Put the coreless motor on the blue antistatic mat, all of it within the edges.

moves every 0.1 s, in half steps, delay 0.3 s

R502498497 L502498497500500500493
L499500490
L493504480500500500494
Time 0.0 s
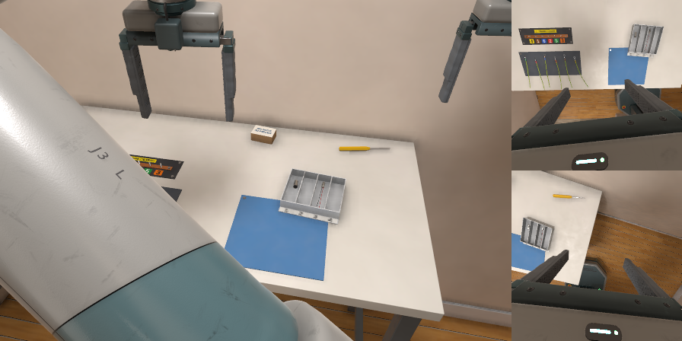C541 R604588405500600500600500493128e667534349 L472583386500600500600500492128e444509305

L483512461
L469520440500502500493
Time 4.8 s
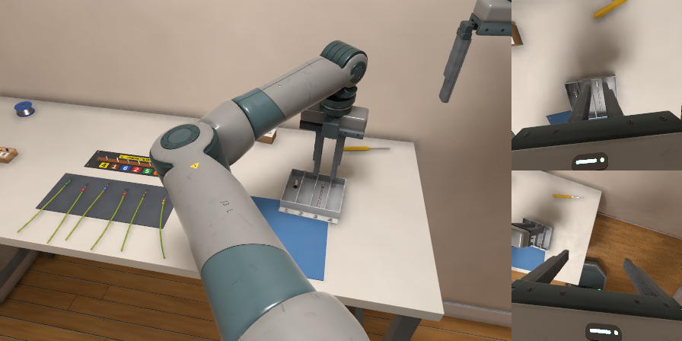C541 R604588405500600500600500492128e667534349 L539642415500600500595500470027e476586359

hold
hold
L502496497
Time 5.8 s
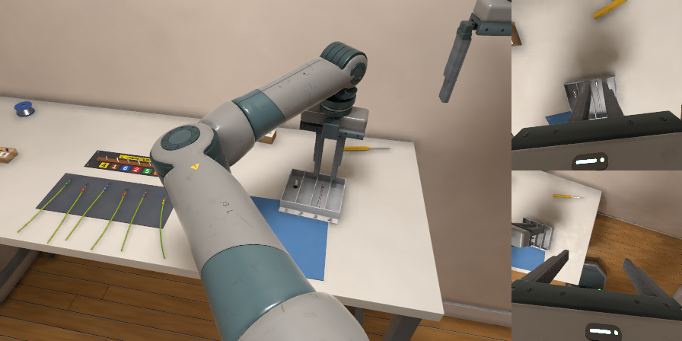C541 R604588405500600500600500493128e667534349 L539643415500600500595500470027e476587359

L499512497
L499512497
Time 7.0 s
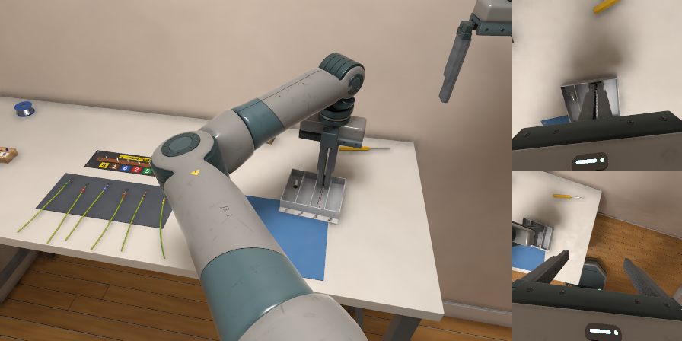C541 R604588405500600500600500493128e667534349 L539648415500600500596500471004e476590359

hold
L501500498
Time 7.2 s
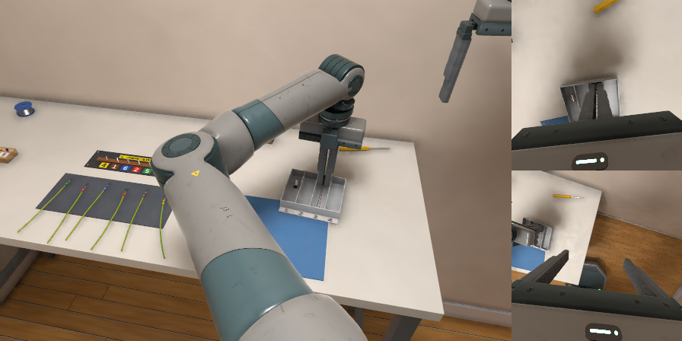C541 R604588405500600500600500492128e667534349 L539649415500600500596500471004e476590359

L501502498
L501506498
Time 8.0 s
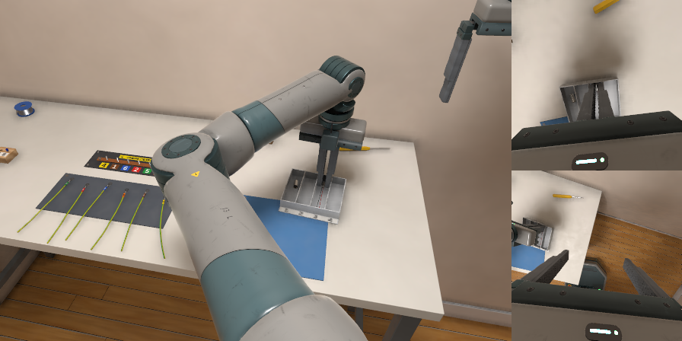C541 R604588405500600500600500493128e667534349 L539649415500600501596500470007e476591359

L499506497500498500497
hold
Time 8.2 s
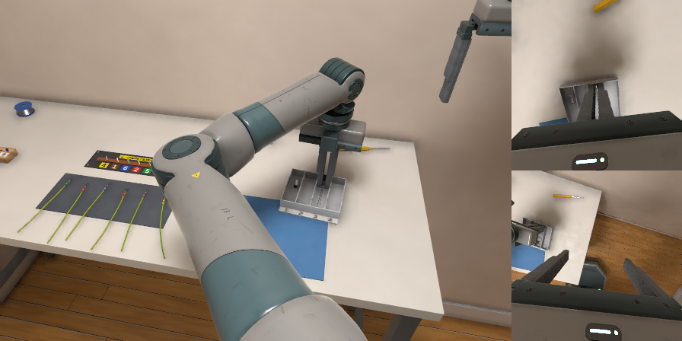C541 R604588405500600500600500492128e667534349 L539650415500600500596500470007e476591359

hold
hold
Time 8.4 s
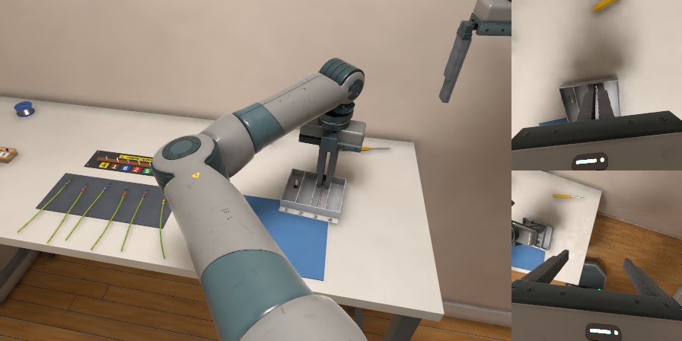C541 R604588405500600500600500492128e667534349 L539650415500600501596500470007e476591359

L499498497
L499492497500500500506
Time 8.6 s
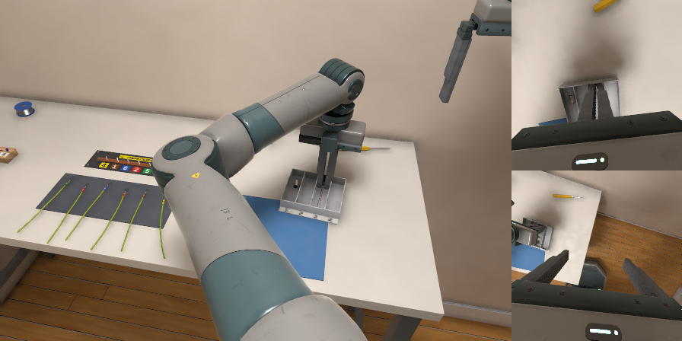C541 R604588405500600500600500492128e667534349 L539650415500600501596500471006e476591359

L499484497
L501472498
L501462498
L500454496e505470507
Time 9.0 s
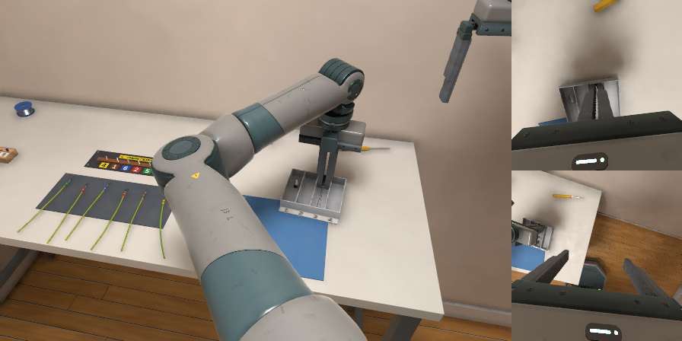C541 R604588405500600500600500492128e667534349 L539650415500600500596500471006e476591358

L493446492e498470503
L484440484e486470497
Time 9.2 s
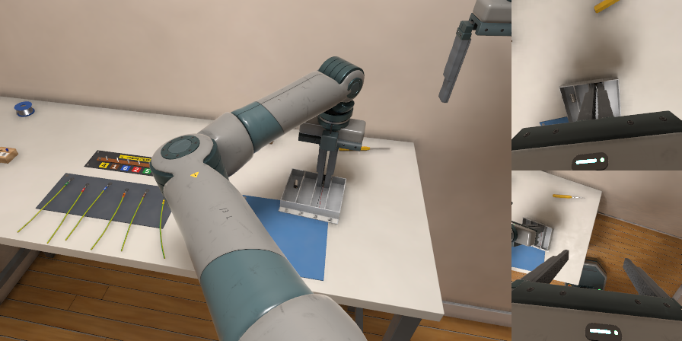C541 R604588405500600500600500493128e667534349 L539649415500600500596500471006e475591359

L462442470e463476484
L439446453e440478471
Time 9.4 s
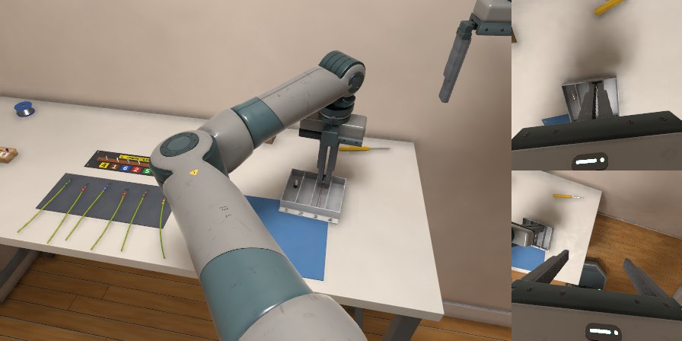C541 R604588405500600500600500493128e667534349 L539646415500600501596500471006e475589359

L413458434497500501500e414486452
L396474419e396494436
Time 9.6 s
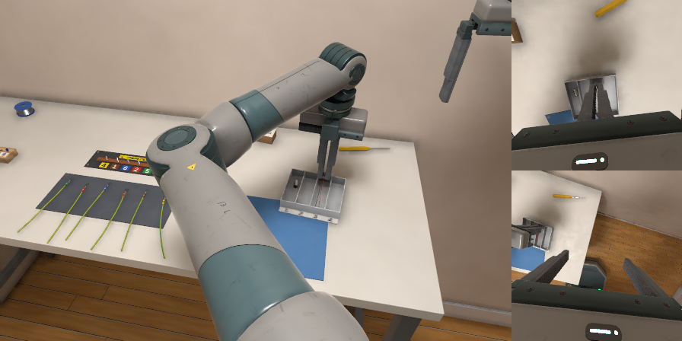C541 R604588405500600500600500492128e667533349 L538641414500600501596500471006e474586359

L385496411
L385518411
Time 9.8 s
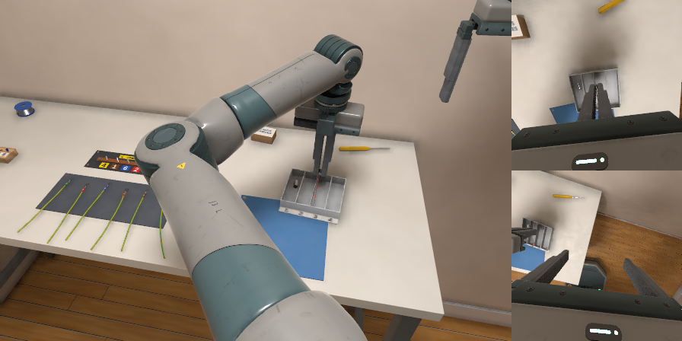C541 R604588405500600500600500492128e667533349 L534637411500600501596500471006e470584357

L400540421
L419554437
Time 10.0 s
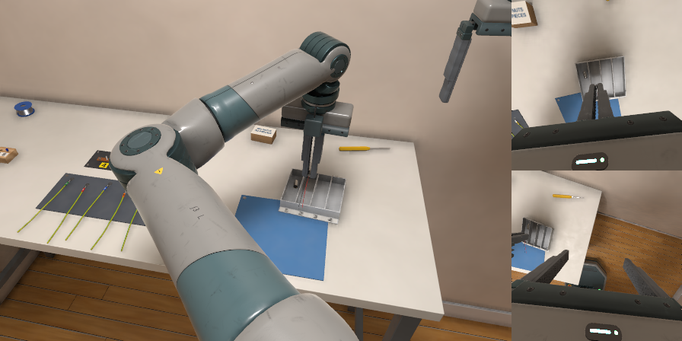C541 R604588405500600500600500492128e667533349 L527634406500600501596500471006e462583352

L445560456
L467558473
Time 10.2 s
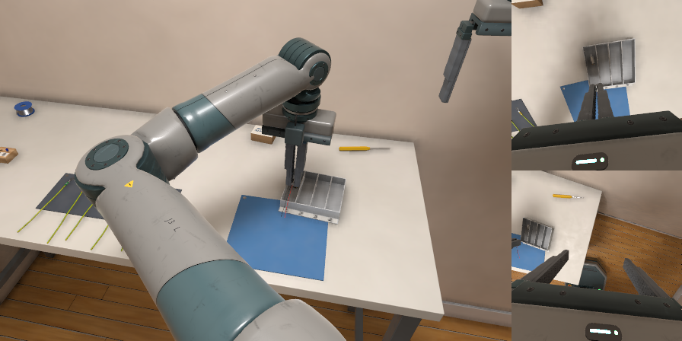C541 R604588405500600500600500492128e667533349 L517635399500600501596500471006e453584345

L484550484
L495540493
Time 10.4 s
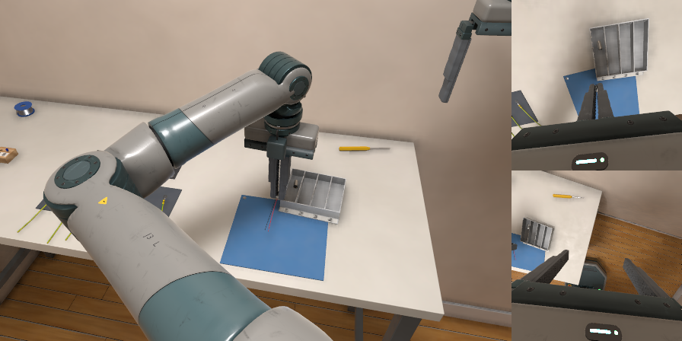C541 R604588405500600500600500492128e667533349 L510639393500600500596500471006e446585339

L498528495
L499518497
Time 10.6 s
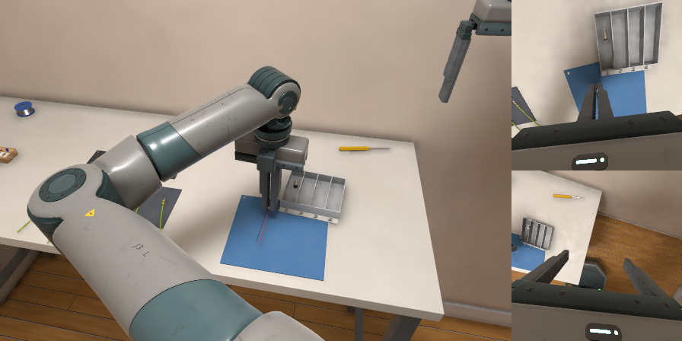C541 R604588405500600500600500492128e667533349 L506644391500600500596500471006e443587336

L501510498
hold
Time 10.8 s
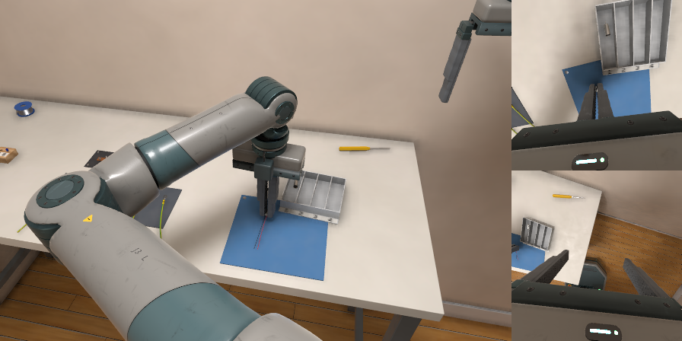C541 R604588405500600500600500492128e667533349 L506648390500600500596500471006e442589335

hold
hold
